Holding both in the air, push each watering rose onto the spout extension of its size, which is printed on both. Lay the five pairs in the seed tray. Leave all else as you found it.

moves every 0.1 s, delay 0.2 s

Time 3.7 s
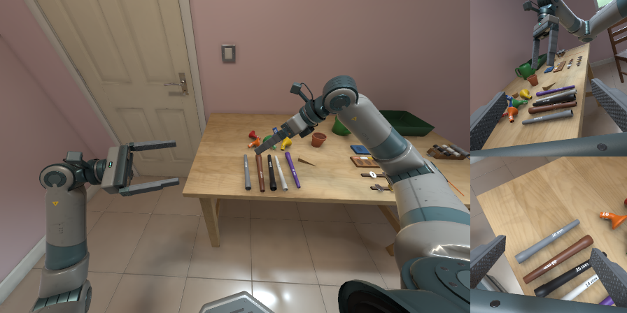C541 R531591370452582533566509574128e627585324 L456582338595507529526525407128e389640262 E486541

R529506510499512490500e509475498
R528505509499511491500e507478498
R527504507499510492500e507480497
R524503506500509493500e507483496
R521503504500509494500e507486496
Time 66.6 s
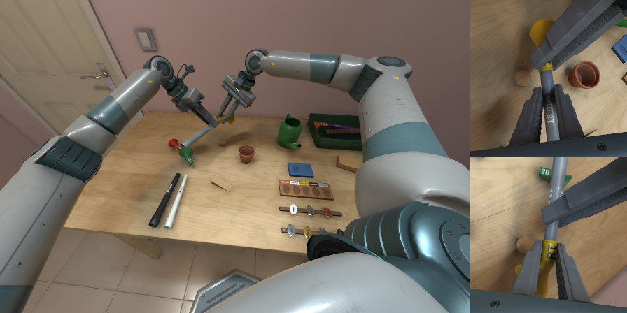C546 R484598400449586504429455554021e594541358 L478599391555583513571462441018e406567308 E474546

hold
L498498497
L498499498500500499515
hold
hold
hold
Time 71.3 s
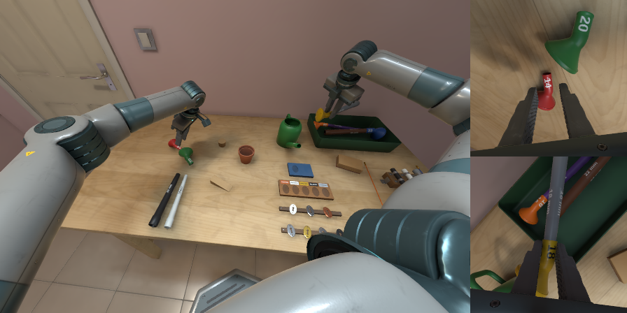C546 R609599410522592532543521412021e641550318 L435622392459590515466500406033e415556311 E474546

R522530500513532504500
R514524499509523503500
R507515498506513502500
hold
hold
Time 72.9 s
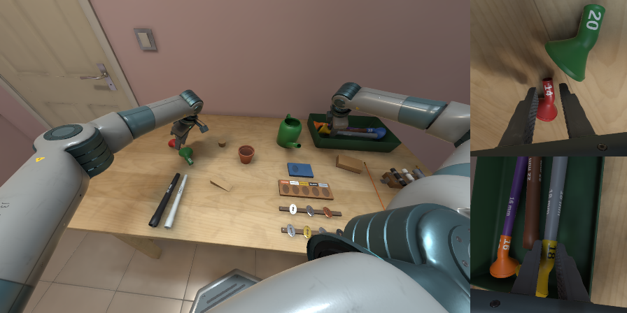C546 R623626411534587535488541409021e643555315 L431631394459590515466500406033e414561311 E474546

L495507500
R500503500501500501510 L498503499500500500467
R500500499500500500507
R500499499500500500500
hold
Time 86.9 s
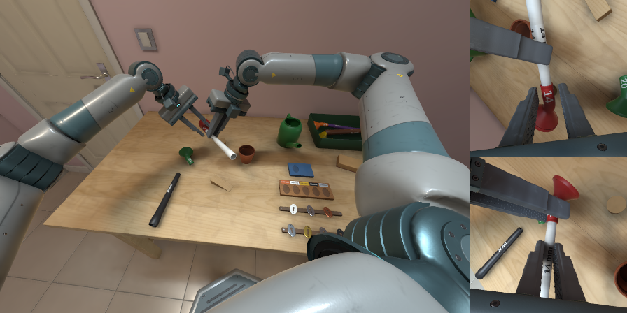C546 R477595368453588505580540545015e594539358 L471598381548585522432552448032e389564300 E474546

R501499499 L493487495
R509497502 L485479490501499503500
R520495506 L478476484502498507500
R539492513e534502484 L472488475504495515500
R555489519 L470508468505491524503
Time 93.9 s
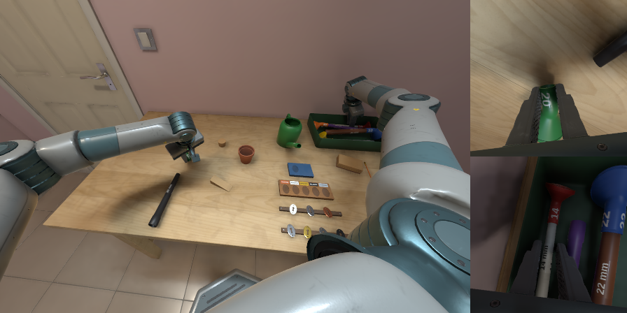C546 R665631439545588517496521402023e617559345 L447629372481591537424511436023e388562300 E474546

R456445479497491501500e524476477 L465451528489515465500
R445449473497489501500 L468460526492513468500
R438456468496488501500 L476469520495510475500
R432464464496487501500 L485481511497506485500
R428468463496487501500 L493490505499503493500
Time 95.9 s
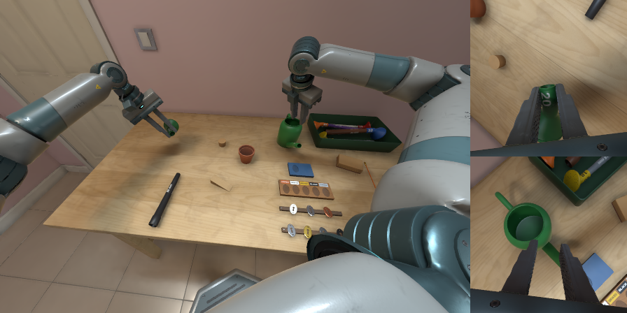C546 R562592390529591529556508418034e622540340 L433605385537591518424541449023e379559294 E474546

R420500459497485500503e438471531
R419501459498485500500e433473530
R420502460498486500500
R419503460498486500500e422478525
R419504460498486500500e418473519
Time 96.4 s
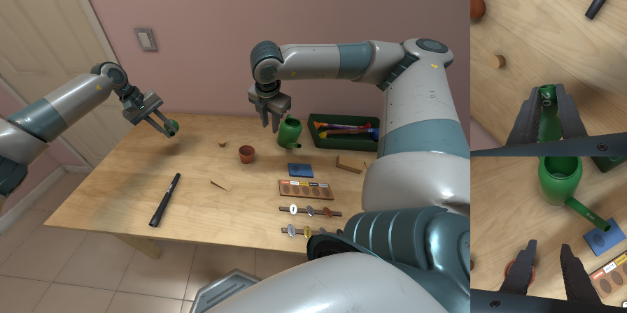C546 R531592376524592532572506430037e600531353 L434605385537591518424541449023e379560294 E474546

R419505460498485500500e415474514
R420506460498485500503
R421508460499486499500
R421510461499486499500
R421512461499486499500e412501499 L500499499
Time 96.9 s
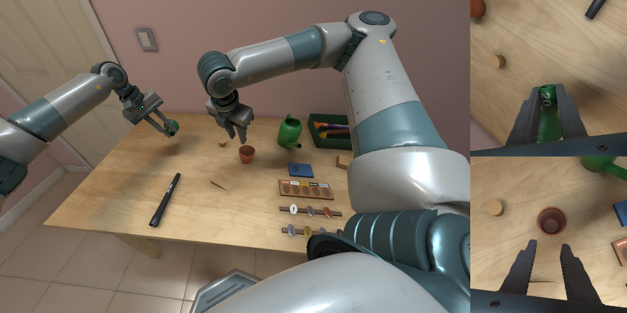C546 R500594361518592534584504446037e568520361 L434605385537591518424541449023e379559294 E474546

R421514462500485500500e414505494
R422517462500485500500e417508490
R423520463500485500500e418513486
R425527465500485500500
R428533469501486500500
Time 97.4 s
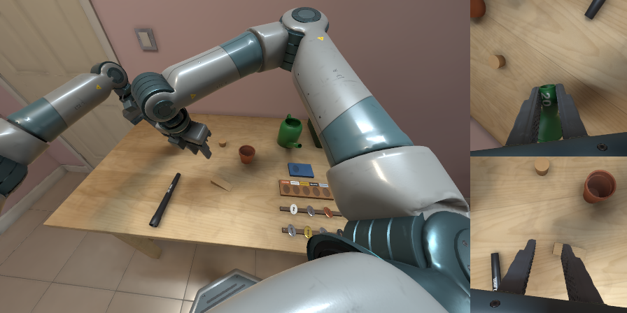C546 R469599346513592537593502463040e533520360 L434605385537591518424541449023e380559294 E474546

R438542475501486499500
R449546482501488499500
R465543490501490500500
R479535497500493501500
R491522500
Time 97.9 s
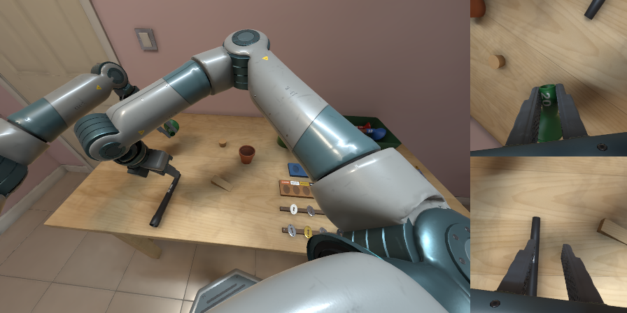C546 R442613335508592539598499481040e505530353 L434605385537591518425541449023e380560294 E474546

R497511501500498501500
hold
hold
hold
hold
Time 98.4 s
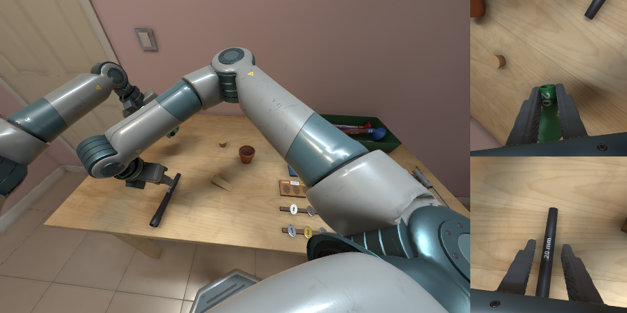C546 R436622334505592540599500487040e500536352 L434605384537591518424541449023e380559294 E474546

hold
R502500500
R503500500 L502499500
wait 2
R502499500
hold
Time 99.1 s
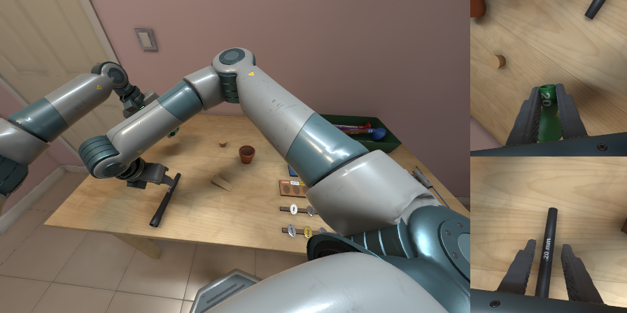C546 R437622334505592540599500487040e501536353 L434605385537591518425541449023e380560294 E474546

hold
R501504502
R502511505
R502521509
R503529512
R503531513e504520505
R503530512e503519504
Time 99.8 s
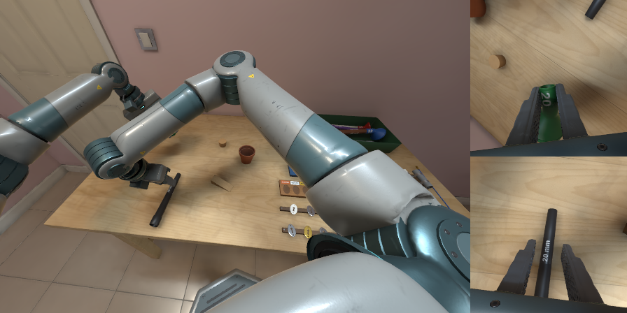C546 R437625336505592540599500487040e501538353 L434605385537591518425541449023e380559294 E474546

R502522510
R502515506
R501508503
hold
hold
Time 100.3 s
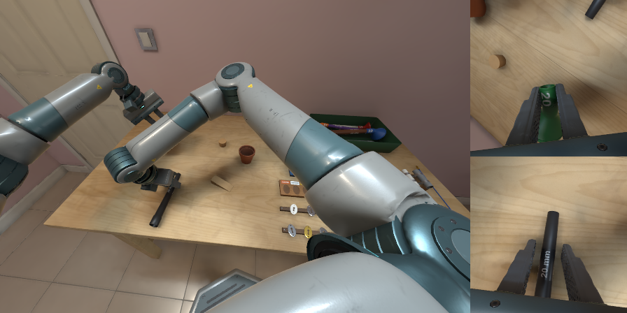C546 R438636341506592540599500487040e502545355 L434605385537591518425541449023e380559294 E474546

hold
R501499500500500500461
hold
hold
R501499499
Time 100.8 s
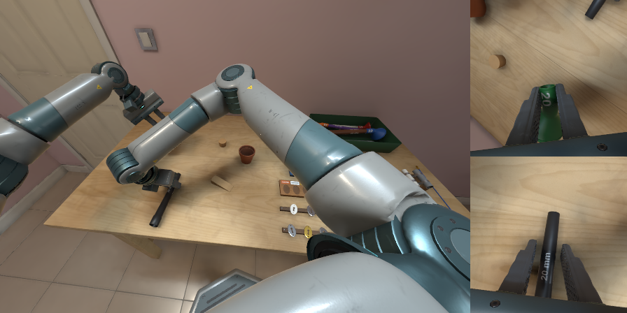C546 R438637341505592540599500487023e502545355 L434605385537591518425541449023e380559294 E474546

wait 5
R500499499
hold
hold
R501493499 L505498503
R502484500500499501500 L509498508
R505470504499496502500 L518496517500500499500
R510458510497492504500 L525495525500501498500
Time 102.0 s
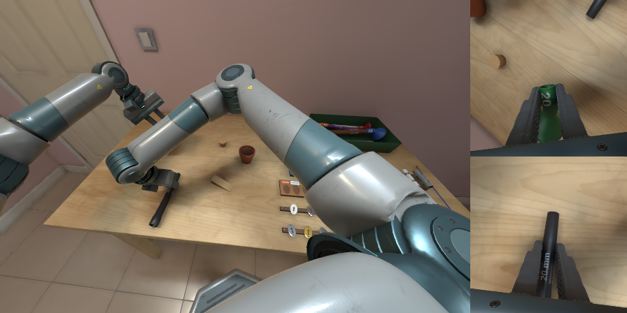C546 R438636341505592540599500487020e502545355 L435605385537591518425541449023e380559294 E474546

R520452520495488506500 L533493532499502496500
R528452528494485508500e575473523 L538492537499502495500
R534457534494483509500e586478522 L540491537499503494500
R536463537495483509500 L541491534499503493500
R538467540495482510500 L541491526499503492500
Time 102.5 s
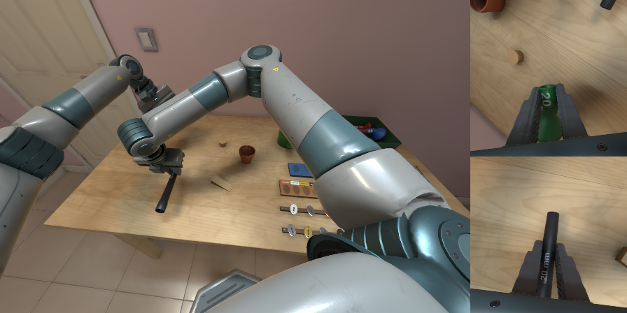C546 R444620347494593535600507500020e517536360 L445603396542589516425544450023e394557303 E474546

R541469542495482510500 L541491516499503492500
R543470545496481511500 L539492504499502493500
R545470546497480512500e601510495 L534493493499502495500
R545470547498480512500e595512489 L526494486499501496500
R543470546498481512500e585515485 L517495483500501497500
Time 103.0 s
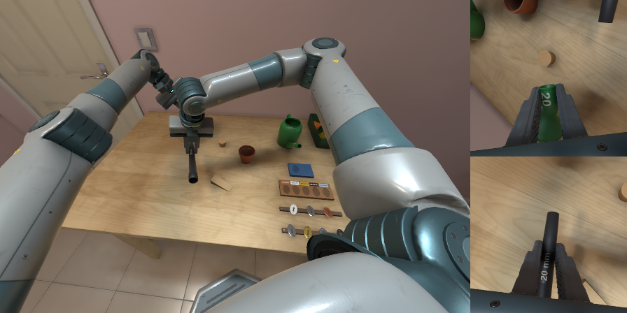C546 R459608364473593524595521524020e554533365 L460600405551585512428550452023e418553312 E474546

R537473539499484511500e569514484 L510497484
R530478531499488509500 L506498487
R519485519500492506500 L504498491
R510491510
hold
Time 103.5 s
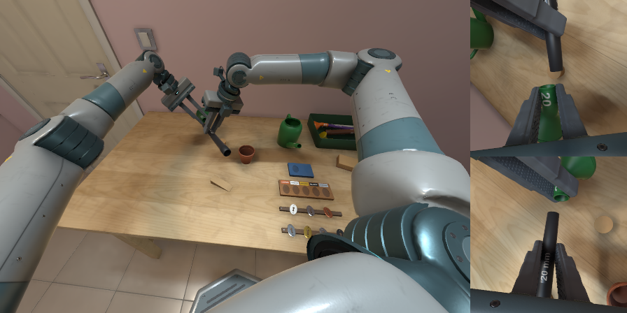C546 R474598380455588514583535543020e587537360 L467599400554584511429552452023e412556310 E474546

hold
hold
hold
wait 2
R499499498 L499499497
L498498496
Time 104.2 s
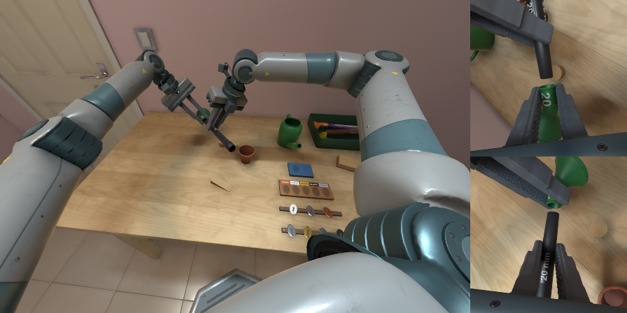C546 R476596382453588513581536546020e591538359 L467599400554584511429552452023e411556310 E474546

hold
R499499498
hold
L500499498
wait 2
L500500498
L502500496
L503501494
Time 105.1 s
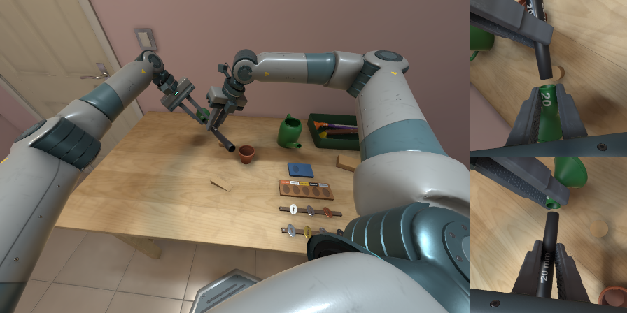C546 R476596382454588513581536546020e591538359 L467599399554584511429552452023e410556310 E474546

L505500491
L505499490
L505499490
L503499492
L502499494
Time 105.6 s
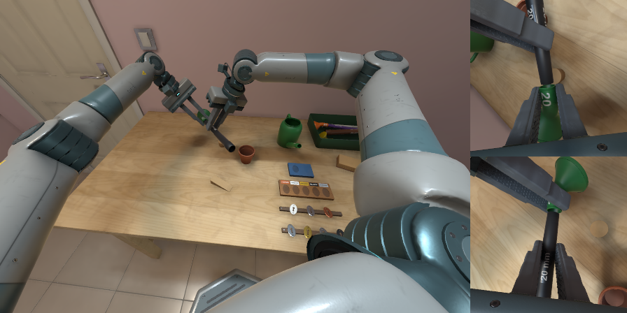C546 R475596382453588513581536546020e591538359 L468599398554584511429552452023e408558309 E474546

hold
R499499499500499500500
hold
hold
hold
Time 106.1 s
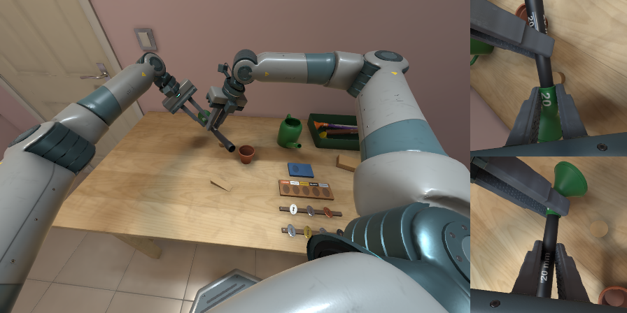C546 R476596382454588513581536546020e591538359 L469599396554584511429552452023e407558309 E474546

hold
R499498499 L501498496
R498499501 L503498494
R497499502 L504498491
R496499503 L506498489
R496499505 L507498488
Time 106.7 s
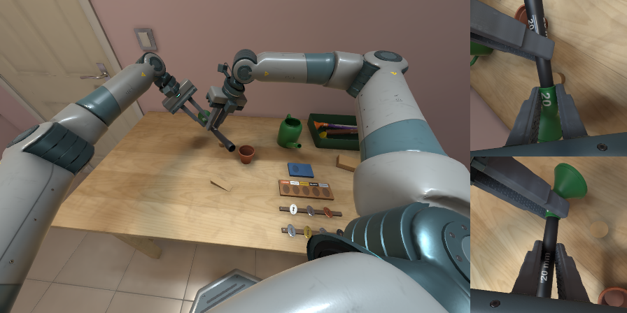C546 R475597382454588512581536546020e590539359 L469599395554584511429552452023e406558308 E474546

R495499505 L507498488
R495499507 L509497486
R495499508 L511497485
R495499510 L512497485
L511497486
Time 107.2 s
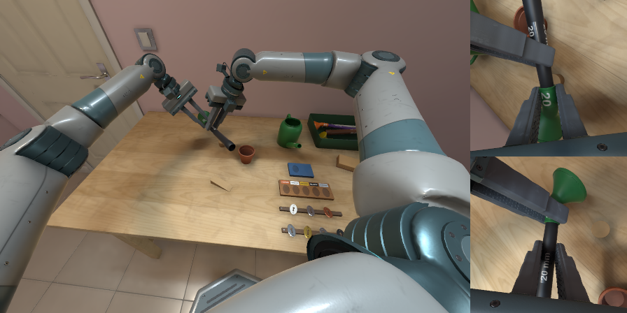C546 R475597382454588510580537547020e589539359 L470599394553584513430552451023e403559307 E474546

R495499509 L509497490
R497499507 L507498494
R498499505 L505498498
R499499502 L502499501
L500500502
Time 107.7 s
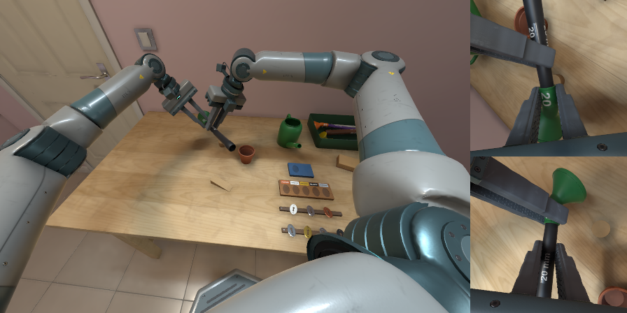C546 R475597382454588510581537547020e589539359 L470599393553584513430552452023e402559307 E474546

L499500501
R500498498
hold
hold
R499498499 L501499497
R498498500 L502499494
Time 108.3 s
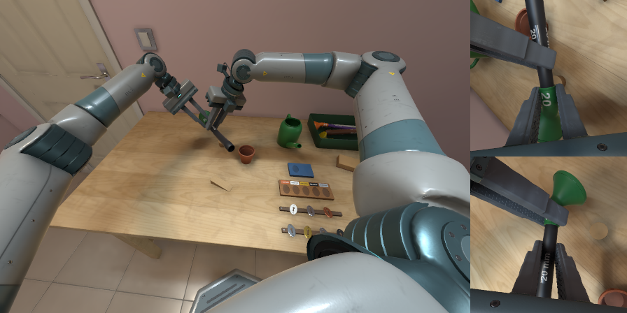C546 R475597383454588512581536546020e590539359 L470599394554584511429552452023e405559308 E474546

R497498502 L504499491
R496498504 L506498488
R495498506 L509498486
R494499508 L510498485
R495499509 L511498485
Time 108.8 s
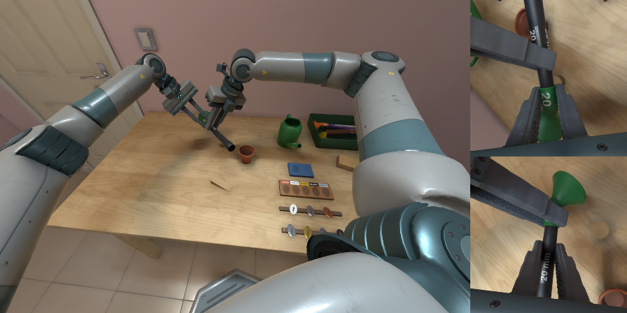C546 R475597383454588511581536546020e589539359 L470599393553584513429552452023e403559307 E474546

R495499510
R496499509 L509498490
R498498507 L506498495
R499498504 L503498501
R501498501 L500499505
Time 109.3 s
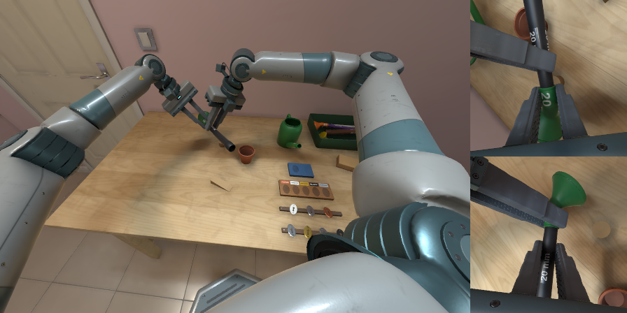C546 R475597382454588509580537547020e589539360 L470599392553584514430552451023e401560306 E474546

R500498499 L498500504
R500498497
hold
hold
hold
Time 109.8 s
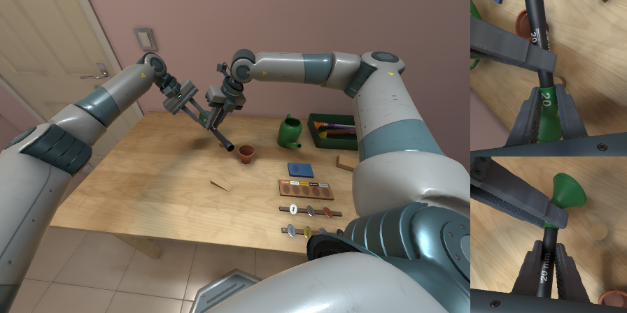C546 R475597383454588513581536546020e589539359 L471599393554583510429552453023e405559308 E474546

L499499500
L500499498500499500515
R500498496
R500498499
R499499500
L499498498
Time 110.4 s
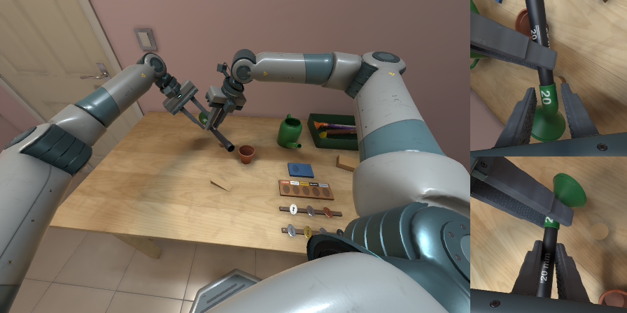C546 R475597383453588512581536546020e590539359 L471599394554584511429552452038e405559308 E474546

L496494498
R501498499500501500500 L492488497
R509495500499503499500 L486479495501499502500
R520491501498506498500 L480473493503498506500
R539486503496512496500e522490489 L476475490507494514500
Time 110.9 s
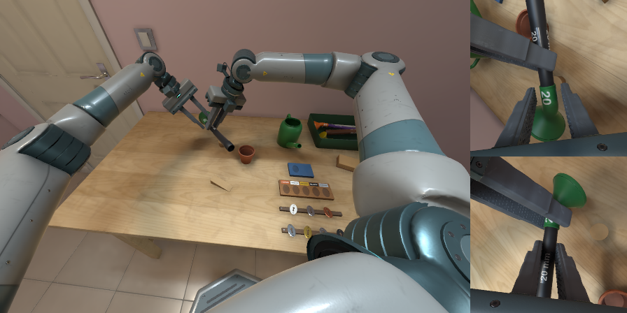C546 R475597383453588512581537546020e590539359 L470597393554583511429552452038e404558307 E474546

R557481504494517494500 L474480486512490522505
R571478505493521492500 L475489482516486529500
R578478506492523491500 L476495480518485532507
R582480507492524491500 L481499482516486528500
R584482508493525491500e539494474 L485500486513489522500
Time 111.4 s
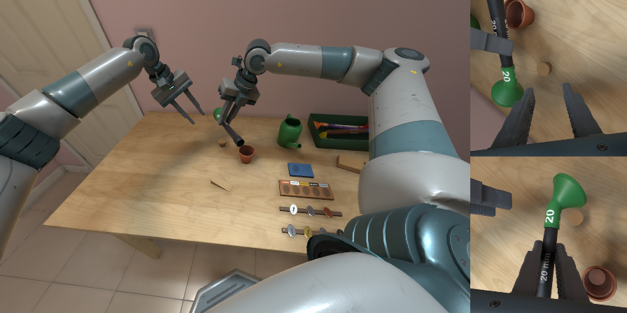C546 R491592385460591515589534530020e600536354 L461590390534591524424542450043e394549303 E474546

R585485508494526491500
R585486507494526491500 L494500495504497507500
R586488506495526491500
R586489507496526491500
R587491507497526491500
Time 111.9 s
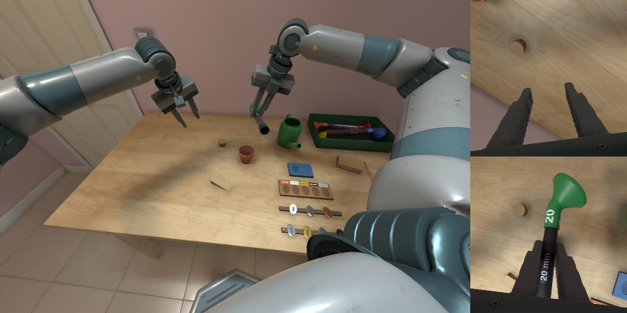C546 R523585389476596517597525495020e616535344 L456590385504591542422529445050e390540300 E474546

R587493507498527491500
R587494507499527491500e526509475
R587495507500527491500
R587497507501527491500
R587499507501527491500
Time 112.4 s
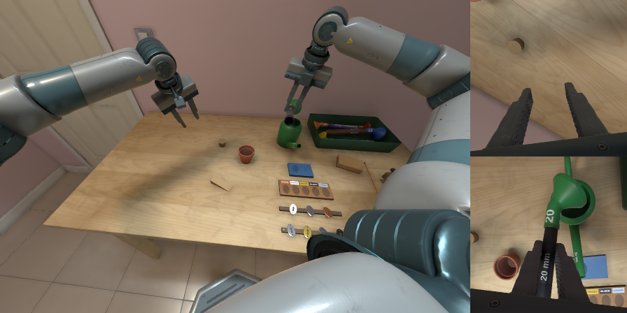C546 R557582392492598518591514460020e629539333 L455590385503591542421528445050e390540300 E474546

R587501507502527491500
R588502507503527491500
R588505507504527491500
R587507507505526491500
R586509507506526491500
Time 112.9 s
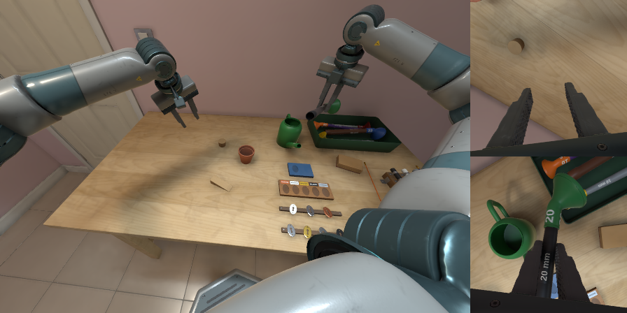C546 R591582395510598519572507431020e638545323 L455590385503591542421528445050e390540300 E474546

R586512507507526491500
R585516507508526491500
R584521507508526491500
R581528506509525491500
R575535506510525491500
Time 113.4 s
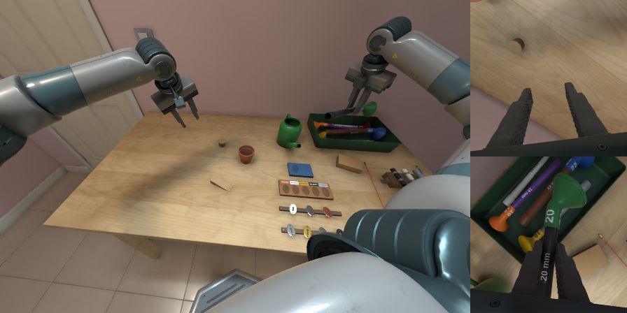C546 R625587399527594520544506410020e644551314 L455590385503591542421528445050e390540300 E474546

R565544505511524492500e507514486 Le502501502
R553549504511522492500
R537545502510517494500
R523536501507512495500
R512523499
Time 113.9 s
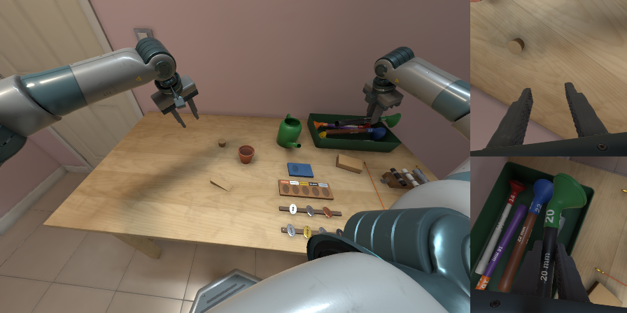C546 R653602402543588519512515402020e647556308 L455590385503591542421528445050e390540300 E474546

R505511499
R502503499
hold
hold
hold
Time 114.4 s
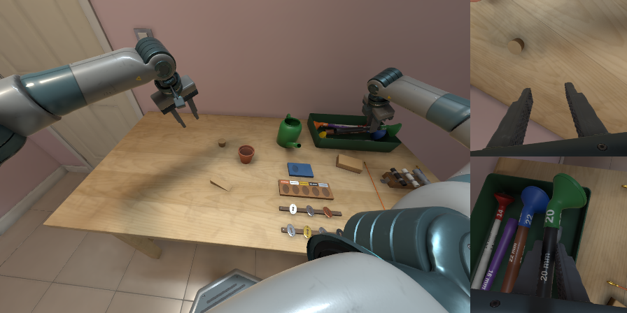C546 R659612402548585519503520402020e648558306 L455590385503591542421528445050e390540300 E474546

hold
hold
hold
R499497499
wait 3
R499505498
R499512498
R501525499
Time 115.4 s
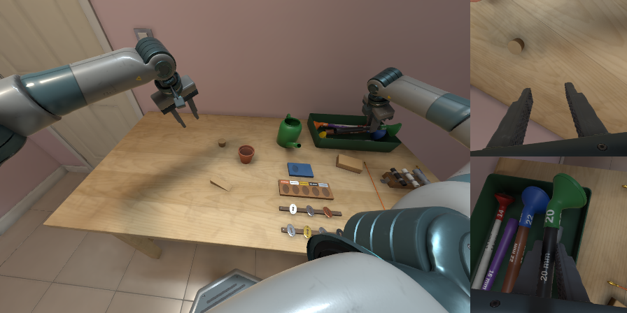C546 R659611402548585519503520402020e648558307 L455590385503591542421528445050e390540300 E474546

R504533500
R507537501
R508534502501500500500
R507526501
R504516501
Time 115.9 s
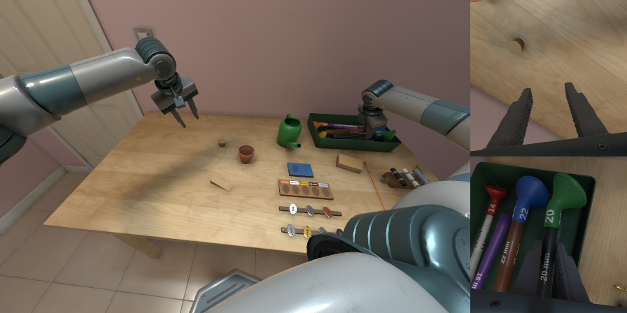C546 R660623403549585519502520402020e648558307 L455590385503591542421528445050e390540300 E474546

R502508500
R500503499500500500510
R500500499500500500508
hold
hold
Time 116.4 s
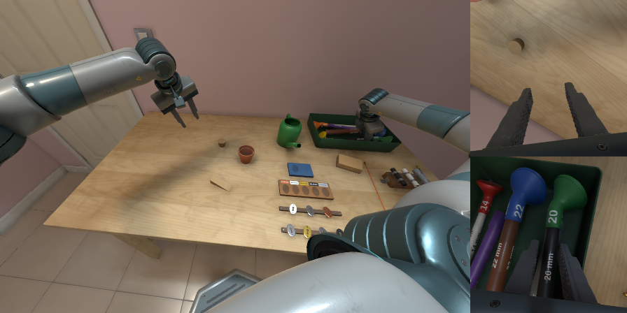C546 R662629403549585519502521402030e647558308 L455590385503591542421528445050e390540300 E474546

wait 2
R499497498
R497492497
R493485496
R487473493501500501500
R480463489501500502500
